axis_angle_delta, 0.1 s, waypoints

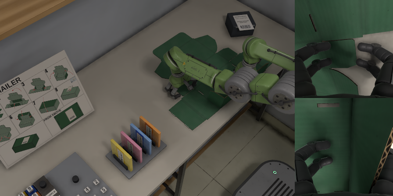R 462 -39 0, -1 0 -100, -100 0 1, 47, tips 18 -31 130, 18 32 131, -18 32 131, -18 -32 130. L 629 176 6, -5 -25 -97, 21 95 -25, 48, tips 18 32 130, 18 -32 131, -18 -33 130, -18 34 130. Base. Camera 24 961 1237, 44 -41 -80, -68 -73 0

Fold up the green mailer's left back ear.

right position: -0.4 -0.1 -1.5; rotation: -0.24 0.97 -0.07 2.1; gripper: 4.6; thumb: 0.0 0.0 0.2; index: 0.0 0.0 0.0; middle: 0.0 0.0 -0.1; ring: 0.0 -2.0 0.6
left position: 0.1 -0.2 -0.1; rotation: -0.15 -0.98 -0.09 6.6; gripper: 4.8; thumb: 0.0 0.0 0.1; index: 0.0 0.0 0.0; middle: 0.0 0.0 0.0; ring: 0.0 -0.2 0.0
base: 0.0 0.0 0.0
